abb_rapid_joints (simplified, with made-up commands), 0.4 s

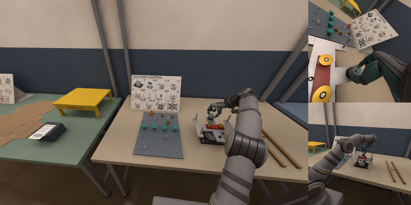R joints 26 42 -6 47 42 84 -79, 568 -154 117, -1 3 -100, 68 74 1, 16, tips 13 20 104, 13 58 105, 6 38 54. Torso joints 400. Base. Camera 27 168 563, 82 9 -57, 11 -99 0
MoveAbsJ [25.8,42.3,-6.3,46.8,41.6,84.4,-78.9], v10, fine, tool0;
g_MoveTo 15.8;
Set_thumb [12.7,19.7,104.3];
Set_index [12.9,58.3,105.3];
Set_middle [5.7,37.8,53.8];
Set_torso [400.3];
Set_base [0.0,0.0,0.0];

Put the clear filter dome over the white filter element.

MoveAbsJ [15.1,28.0,-16.4,70.5,40.1,61.5,-59.8], v300, fine, tool0;
g_MoveTo 0.5;
Set_thumb [12.7,29.7,102.3];
Set_index [14.0,49.2,103.2];
Set_middle [5.8,37.8,53.9];
Set_base [-0.1,0.0,0.0];
